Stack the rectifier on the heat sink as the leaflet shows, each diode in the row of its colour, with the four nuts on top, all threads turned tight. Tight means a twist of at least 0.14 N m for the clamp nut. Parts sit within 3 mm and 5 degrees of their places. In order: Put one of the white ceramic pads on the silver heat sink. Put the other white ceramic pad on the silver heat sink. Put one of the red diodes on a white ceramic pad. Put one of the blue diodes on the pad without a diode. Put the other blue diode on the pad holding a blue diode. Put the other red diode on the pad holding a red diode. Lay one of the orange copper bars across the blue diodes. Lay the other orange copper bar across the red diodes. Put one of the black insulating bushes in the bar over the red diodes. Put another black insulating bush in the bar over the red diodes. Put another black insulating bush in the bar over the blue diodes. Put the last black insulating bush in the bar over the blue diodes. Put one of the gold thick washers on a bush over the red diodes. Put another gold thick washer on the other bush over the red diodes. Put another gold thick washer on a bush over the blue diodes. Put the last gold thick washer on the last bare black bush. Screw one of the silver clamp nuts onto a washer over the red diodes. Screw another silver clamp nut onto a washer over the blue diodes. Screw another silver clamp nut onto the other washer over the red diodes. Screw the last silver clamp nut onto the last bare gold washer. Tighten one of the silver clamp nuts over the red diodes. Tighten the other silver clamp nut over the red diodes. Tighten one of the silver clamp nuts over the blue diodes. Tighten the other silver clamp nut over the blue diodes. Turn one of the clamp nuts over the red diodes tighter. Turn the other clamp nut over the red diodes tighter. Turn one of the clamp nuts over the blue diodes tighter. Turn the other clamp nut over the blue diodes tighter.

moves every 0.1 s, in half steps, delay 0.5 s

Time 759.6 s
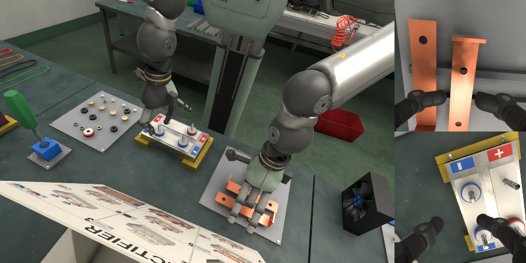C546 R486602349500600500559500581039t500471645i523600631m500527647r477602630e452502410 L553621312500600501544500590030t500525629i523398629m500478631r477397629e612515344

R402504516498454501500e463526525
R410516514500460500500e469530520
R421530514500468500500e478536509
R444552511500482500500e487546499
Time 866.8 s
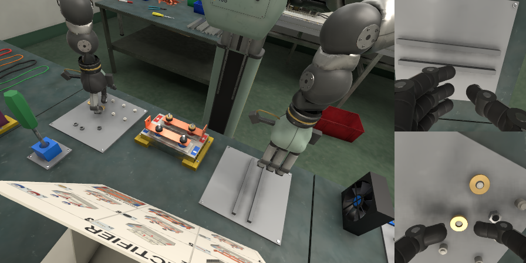C546 R433625387501600500492500600028t500476629i523603629m500522631r477603629e416514449 L563600324500600501540499592013t500516645i523485646m500485647r477485647e629505349

Rt500506500m500494500
hold
Rm500495500
Rt500503500m500495500
Rm500495500
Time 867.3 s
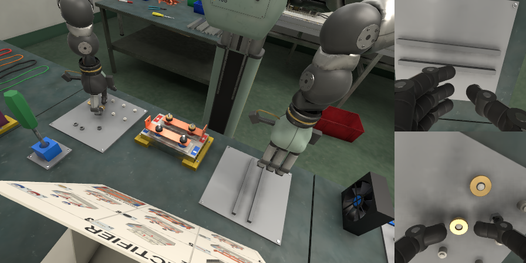C546 R433626387501600500492500600028t500476629i523603629m500522631r477603629e416515448 L563600324500600501540499592013t500516645i523485646m500485647r477485647e629505349

Rt500503500
Rt500500499i500499501m500497498
Rt500501498i500495505m500496497r500496503
Ri500494505r500494505
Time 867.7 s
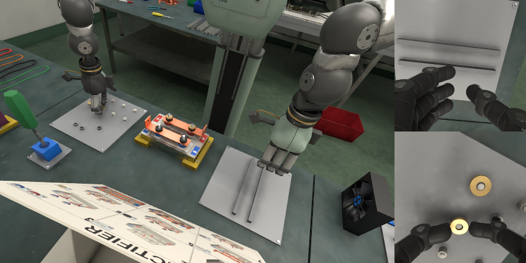C546 R433626387501600500492500600017t500482629i523603629m500516631r477603629e416515448 L563600324500600501540499592013t500516645i523485646m500485647r477485647e629505349

Rt500503499i500494505m500495499r500494505
Ri500494505m500496499r500494505
Ri500494505r500494505
R501498502i500495503r500496503
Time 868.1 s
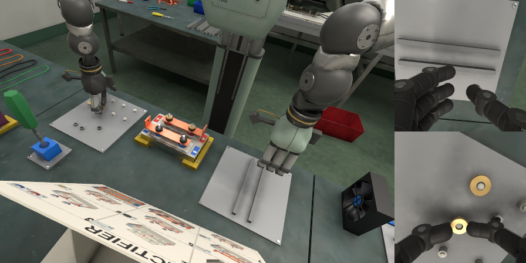C546 R433625387500600500492500600014t500483629i523602629m500514631r477603629e416515448 L563600324500600501540500592013t500516645i523485646m500485647r477485647e629505349

R501486502i500499500r500499500
R503468501
R508442499
R515422496
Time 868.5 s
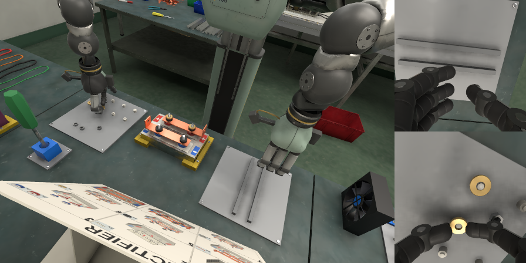C546 R433626387500600500492500600013t500482629i523596635m500513631r477596635e416515448 L563600324500600501540500592013t500516645i523485646m500485647r477485647e629505349

R529412486
R545420474e521454473
R569446462e532468447
R584472453e536488432
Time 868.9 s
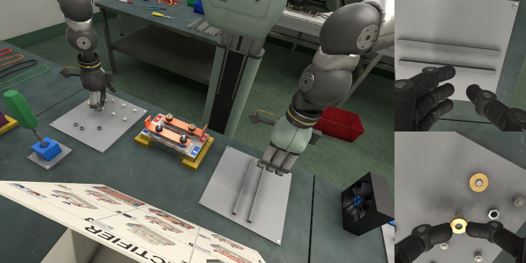C546 R433621387501600500492500600013t500483629i523589640m500513631r477589640e416514449 L563600324500600501540499592013t500516645i523485646m500485647r477485647e629505349

R590492451e542496425
R593498449
R596498450
R592498452
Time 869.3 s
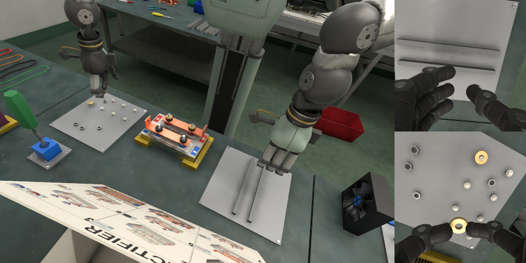C546 R439605383501600500492500600013t500483629i523589640m500513631r477589640e418505449 L563600324500600501540500592013t500516645i523485646m500485647r477485647e629505350

R592498450
R588500451
R583508456
R566516465
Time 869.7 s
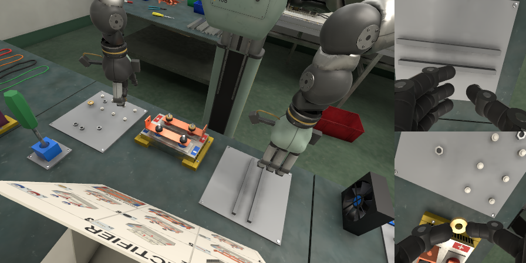C546 R461602371500600500492500600013t500483629i523589640m500513631r477589640e427503433 L563600324500600501540499592013t500516645i523485646m500485647r477485647e629505350

R538522482e537512469
R509524496
R497514503
hold
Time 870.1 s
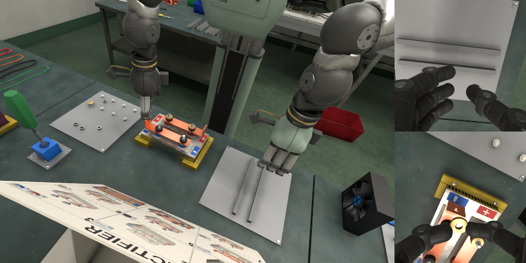C546 R481602359500600500492500600013t500483629i523589640m500513631r477589640e440504418 L563600324500600501540500592013t500516645i523485646m500485647r477485647e629505350

hold
hold
hold
hold
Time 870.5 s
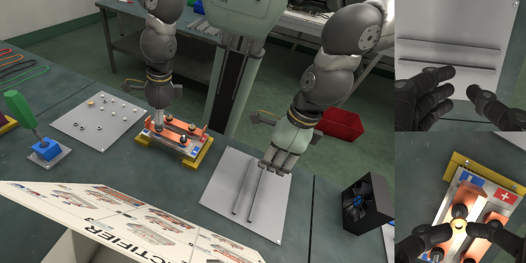C546 R488607355500600500492500600013t500483629i523589640m500513631r477589640e448507411 L564600323500600501540500592013t500516645i523485646m500485647r477485647e629505350

R497498503
hold
R497498503
hold
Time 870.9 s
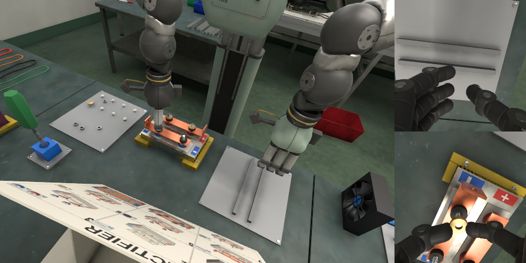C546 R488607355500600500492500600013t500483629i523589640m500513631r477589640e448507411 L563600324500600501540500592013t500516645i523485646m500485647r477485647e629505350

hold
hold
R499502503
R501506502
R501508502
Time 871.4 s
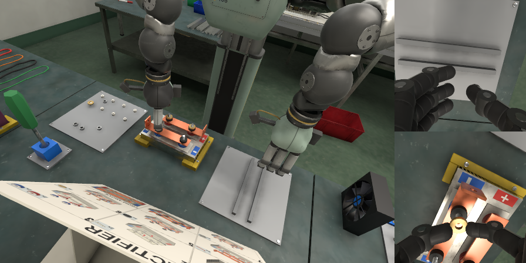C546 R488607355500600500492500600013t500483629i523589640m500513631r477589640e448507411 L563600324500600501540499592013t500516645i523485646m500485647r477485647e629505350

R501510502
R499510503
R500510504
R500510504
R499510503
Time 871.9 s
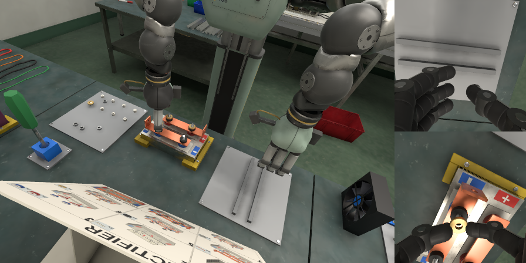C546 R488608355500600500492500600013t500483629i523589640m500513631r477589640e448507411 L563600324500600501540499592013t500516645i523485646m500485647r477485647e629505350

hold
hold
Ri500504497
Rt500501499i500502499m500498499r500502498
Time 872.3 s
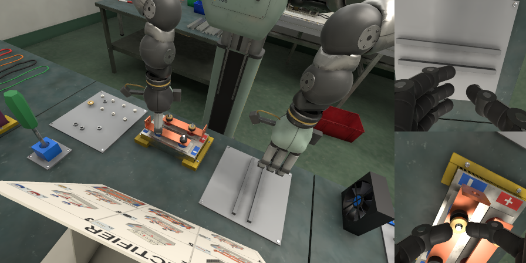C546 R488611355500600500492500600013t500483629i523589640m500513631r477589640e448509411 L563600324500600501540499592013t500516645i523485646m500485647r477485647e629505350

Rt500499500i500501500m500500501r500501500
Rm500501500
Rt500499500
Rt500498500m500502500
Rt500498500i500507495m500504500r500506496
Rt500499500i500509493r500509493
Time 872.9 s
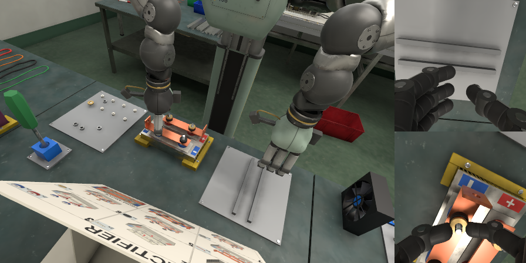C546 R488612355500600500492500600013t500482629i523589640m500513631r477588641e448510411 L563600324500600501540500592013t500516645i523485646m500485647r477485647e629505350

Ri500507495r500509493
Ri500510492r500505496
hold
R499496503i500507494r500504497
R499488503r500504496
